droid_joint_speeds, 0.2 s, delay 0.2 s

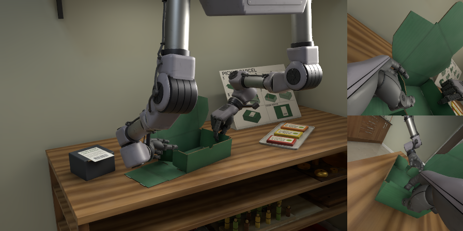R joints -16 -2 101 46 -86 -93, 267 -116 58, 1 19 -98, 2 98 19, 0, tips 13 50 122, 23 71 125, 5 45 62, -12 43 56, -28 40 51. L joints -19 12 79 107 -53 -30, 283 112 73, -2 -97 -22, -100 0 10, 27, tips 15 -17 124, 23 -75 126, 5 -43 74, -11 -40 66, -27 -38 60. Torso joints 610. Base. Camera -748 745 525, 81 -52 -27, -54 -84 -3

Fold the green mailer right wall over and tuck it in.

[0.04, 0.14, -0.17, 0.38, 0.06, -0.13, 1.00, 0.001, -0.006, 0.002, 0.000, 0.005, 0.001, 0.000, 0.000, 0.000, 0.000, 0.000, 0.000, 0.000, 0.000, 0.000, 0.00, 0.00, -0.01, 0.00, 0.00, 0.00, 0.71, 0.000, 0.000, 0.000, 0.000, 0.000, 0.000, 0.000, 0.000, 0.000, 0.000, 0.000, 0.000, 0.000, 0.000, 0.000, 0.001, 0.000, 0.000, 0.00]
